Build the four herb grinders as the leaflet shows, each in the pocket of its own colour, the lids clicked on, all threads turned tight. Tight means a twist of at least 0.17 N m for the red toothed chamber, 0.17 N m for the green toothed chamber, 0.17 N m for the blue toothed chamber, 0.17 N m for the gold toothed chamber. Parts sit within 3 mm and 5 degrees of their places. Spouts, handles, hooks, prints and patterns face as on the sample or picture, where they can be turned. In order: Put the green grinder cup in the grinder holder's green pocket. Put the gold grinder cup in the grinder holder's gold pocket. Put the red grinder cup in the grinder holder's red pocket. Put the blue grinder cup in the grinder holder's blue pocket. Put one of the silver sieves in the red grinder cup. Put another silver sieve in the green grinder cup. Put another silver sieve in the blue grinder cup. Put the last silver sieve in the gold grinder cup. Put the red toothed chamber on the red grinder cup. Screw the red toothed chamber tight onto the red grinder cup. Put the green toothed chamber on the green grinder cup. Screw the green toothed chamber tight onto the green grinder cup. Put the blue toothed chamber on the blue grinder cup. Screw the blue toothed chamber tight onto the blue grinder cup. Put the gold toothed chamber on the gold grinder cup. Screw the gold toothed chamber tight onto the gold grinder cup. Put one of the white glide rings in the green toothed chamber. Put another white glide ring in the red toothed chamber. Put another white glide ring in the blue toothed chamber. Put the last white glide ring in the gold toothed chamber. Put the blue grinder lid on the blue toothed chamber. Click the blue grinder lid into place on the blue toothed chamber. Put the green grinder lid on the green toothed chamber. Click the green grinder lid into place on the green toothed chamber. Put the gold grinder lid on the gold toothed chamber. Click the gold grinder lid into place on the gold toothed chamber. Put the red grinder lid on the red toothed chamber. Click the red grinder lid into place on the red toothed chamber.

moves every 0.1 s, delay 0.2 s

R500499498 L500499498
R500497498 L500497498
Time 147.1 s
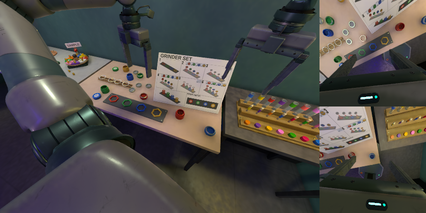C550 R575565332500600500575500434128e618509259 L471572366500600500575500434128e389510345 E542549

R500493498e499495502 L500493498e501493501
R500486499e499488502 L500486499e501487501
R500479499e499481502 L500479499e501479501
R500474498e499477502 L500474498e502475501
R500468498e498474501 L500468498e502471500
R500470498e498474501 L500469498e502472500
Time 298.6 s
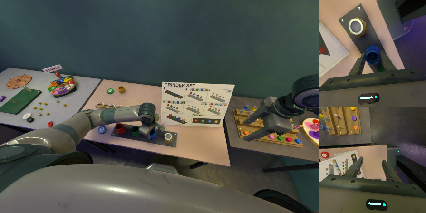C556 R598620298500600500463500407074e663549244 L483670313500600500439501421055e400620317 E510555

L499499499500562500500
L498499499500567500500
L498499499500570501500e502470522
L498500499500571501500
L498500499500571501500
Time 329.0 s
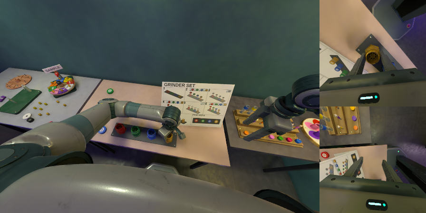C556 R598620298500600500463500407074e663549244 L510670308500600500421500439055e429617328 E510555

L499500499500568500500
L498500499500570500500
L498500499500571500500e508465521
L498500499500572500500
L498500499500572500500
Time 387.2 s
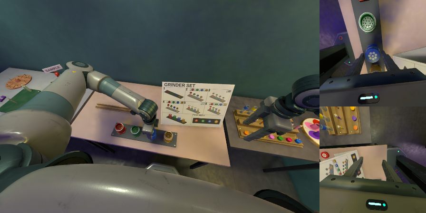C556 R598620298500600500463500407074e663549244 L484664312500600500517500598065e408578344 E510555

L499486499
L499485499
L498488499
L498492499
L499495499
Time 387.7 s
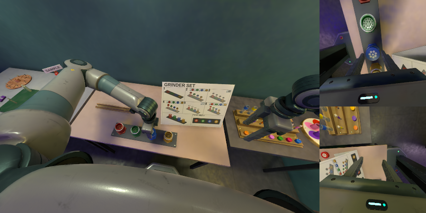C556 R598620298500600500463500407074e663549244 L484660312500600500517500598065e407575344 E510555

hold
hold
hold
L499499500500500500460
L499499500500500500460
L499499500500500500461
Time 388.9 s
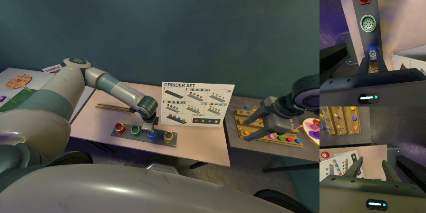C556 R598620298500600500463500407074e663549244 L484659312500600500517500598024e408575345 E510555

L498513499
L498515499
L498520499
L498522499
hold
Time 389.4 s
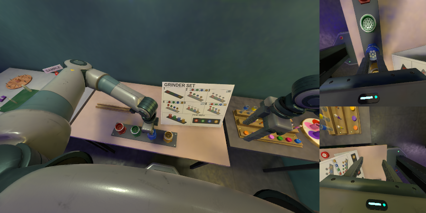C555 R598620298500600500463500407074e663550245 L484661313500600500517500598024e407576345 E510555

L498519500
L498512499
L498506499e500501500
L498499499
L498496499
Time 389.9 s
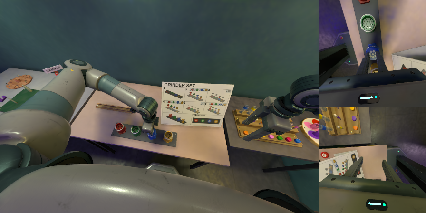C555 R598620299500600500463500407074e663550245 L484661313499600500518500598024e408576345 E510555

L499495499
L499495499501500499540
hold
L499498499500500500500
hold
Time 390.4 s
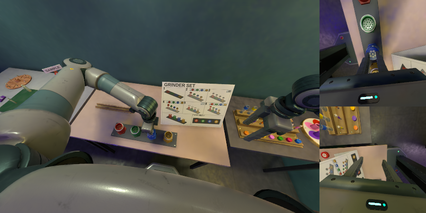C556 R598620298500600500463500407074e663549244 L484659312500600500517500598042e407574344 E510555

hold
hold
L499504499
L499511499
L499515499
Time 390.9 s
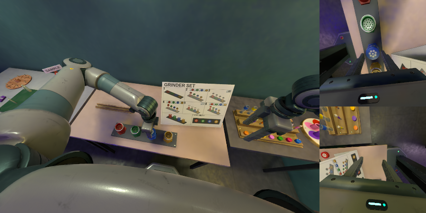C556 R598620298500600500463500407074e663549244 L484659312500600500517500598064e407575345 E510555

L499512499
L499507499
hold
hold
hold
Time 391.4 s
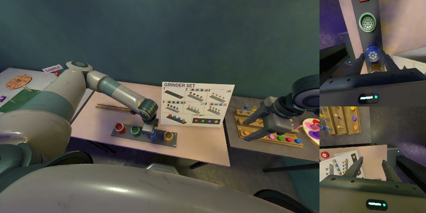C556 R598620298500600500463500407074e663549244 L484664312500600500517500598064e408578344 E510555

L499500499500500500460
L499500500500500500460
L499500500500500500460
L498500499500500500490
L498500499501500499490
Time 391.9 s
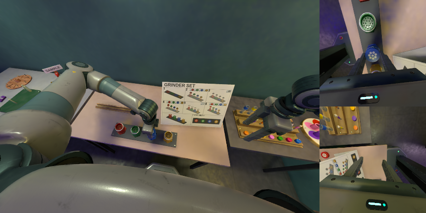C556 R598620298500600500463500407074e663549244 L484664312500600500517501598054e408578344 E510555

L499500499501500499490
hold
hold
L499500500
L499500500500500500500
hold
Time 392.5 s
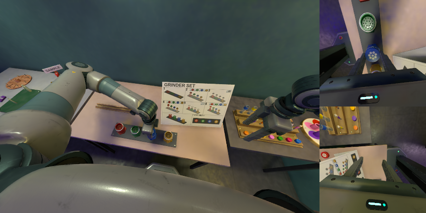C556 R598620298500600500463500407074e663549244 L484664312500600500517500598054e407578344 E510555

hold
L499499499
L499498499
L499497499
L499496499
L499496499
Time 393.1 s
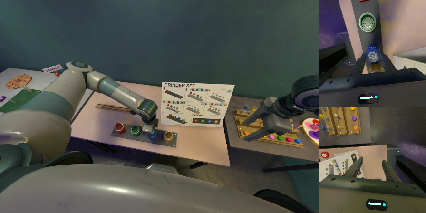C556 R598620298500600500463500407074e663549244 L484664312500600500517500598054e407578343 E510555

hold
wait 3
L499501500
L499503500500500500520
L499503499
hold
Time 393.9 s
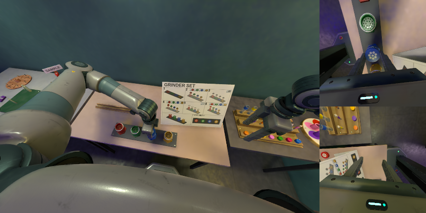C556 R598620298500600500463500407074e663549244 L484664312500600500517500598054e407578344 E510555

hold
L499498499
L499489499
L497480501
L491476507e489478502
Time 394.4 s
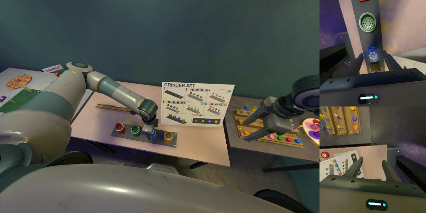C556 R598620298500600500463500407074e663549244 L484663312500600500517500598074e407578344 E510555

L483479516e478475498
L473485527e463475492
L463491536e453476485
L457495542
L455497545
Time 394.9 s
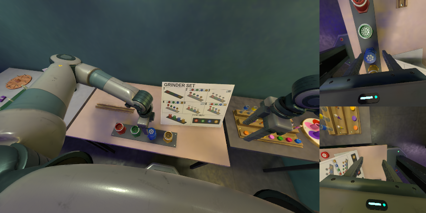C556 R598620298500600500463500407074e663549244 L475655321500600500517500598074e395567342 E510555

L454500545
L455502546
L454504545
L455504546e471490480
L454505546e476492482
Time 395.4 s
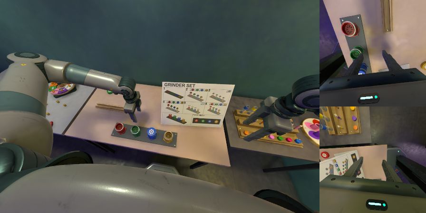C556 R598620298500600500463500407074e663549244 L455656341500600500517500598074e375561330 E510555

L455506546e481494485
L455507545e484496487
L455507545
L455508545
L455508545
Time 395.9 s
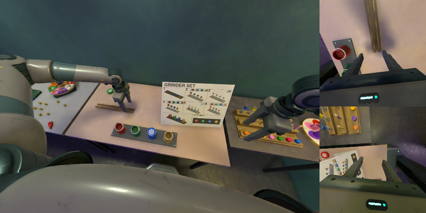C556 R598620298500600500463500407074e663549244 L435659362500600499517501598074e366558323 E510555

L455509545
L455510545
L456510545
L456510545
L456511545
